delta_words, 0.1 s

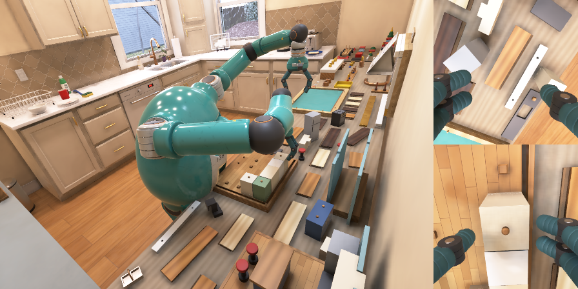R 191 527 762, 0 100 0, 82 0 -58, 58, tips 0 -38 145, 12 37 146, -12 37 146. L 325 358 1024, 0 100 -1, -98 0 21, 66, tips 0 42 145, 12 -41 147, -12 -41 146. Base. Camera 639, -7 51 86, 99 13 0

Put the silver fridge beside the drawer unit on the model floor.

R left 6 up 43 near 21 open 1t500500500m500500500 L right 14 down 5 away 2 ccw 17 open 3t500501500i500499500m500499500 B500500500
